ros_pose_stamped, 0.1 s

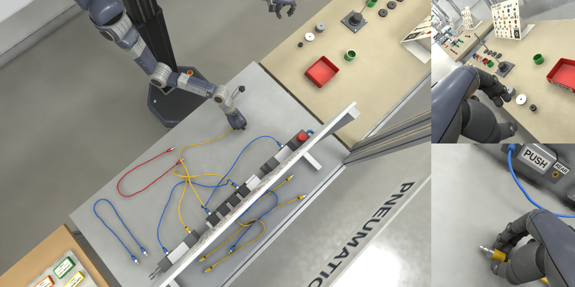R 608 8 856, 5 14 -99, 99 -11 4, 13, tips 15 32 125, 24 60 126, 6 61 126, -10 41 66, -22 39 60. L 407 458 1112, 17 14 -97, -44 -87 -21, 27, tips 15 -26 125, 23 -68 126, 6 -68 125, -10 -40 66, -21 -39 59. Base. Camera 840 -382 2173, -17 16 -97, 68 74 0
right_pose: {position: {x: 0.6085, y: 0.0079, z: 0.8559}, orientation: {x: -0.742, y: -0.667, z: -0.065, w: 0.033}}
right_gripper: {position: 0.0132}
right_thumb: {thumb_x: 0.0150, thumb_y: 0.0320, thumb_z: 0.1250}
right_index: {index_x: 0.0239, index_y: 0.0596, index_z: 0.1262}
right_middle: {middle_x: 0.0063, middle_y: 0.0609, middle_z: 0.1255}
right_ring: {ring_x: -0.0099, ring_y: 0.0406, ring_z: 0.0658}
right_little: {little_x: -0.0215, little_y: 0.0394, little_z: 0.0595}
left_pose: {position: {x: 0.4072, y: 0.4583, z: 1.1119}, orientation: {x: -0.966, y: 0.235, z: -0.066, w: 0.090}}
left_gripper: {position: 0.0273}
left_thumb: {thumb_x: 0.0151, thumb_y: -0.0259, thumb_z: 0.1246}
left_index: {index_x: 0.0234, index_y: -0.0681, index_z: 0.1256}
left_middle: {middle_x: 0.0065, middle_y: -0.0682, middle_z: 0.1253}
left_ring: {ring_x: -0.0095, ring_y: -0.0402, ring_z: 0.0661}
left_little: {little_x: -0.0212, little_y: -0.0391, little_z: 0.0594}
base: {forward: 0.0000, left: 0.0000, turn_left: 0.000}

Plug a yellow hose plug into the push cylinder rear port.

right_pose: {position: {x: 0.6079, y: 0.0079, z: 0.8544}, orientation: {x: -0.742, y: -0.667, z: -0.064, w: 0.034}}
right_gripper: {position: 0.0000}
right_thumb: {thumb_x: 0.0149, thumb_y: 0.0320, thumb_z: 0.1240}
right_index: {index_x: 0.0239, index_y: 0.0586, index_z: 0.1252}
right_middle: {middle_x: 0.0063, middle_y: 0.0549, middle_z: 0.1245}
left_pose: {position: {x: 0.4075, y: 0.4585, z: 1.1118}, orientation: {x: -0.966, y: 0.235, z: -0.066, w: 0.091}}
left_thumb: {thumb_x: 0.0150, thumb_y: -0.0260, thumb_z: 0.1246}
left_index: {index_x: 0.0234, index_y: -0.0688, index_z: 0.1256}
left_ring: {ring_x: -0.0096, ring_y: -0.0405, ring_z: 0.0660}
left_little: {little_x: -0.0209, little_y: -0.0393, little_z: 0.0592}
base: {forward: 0.0000, left: -0.0001, turn_left: 0.000}
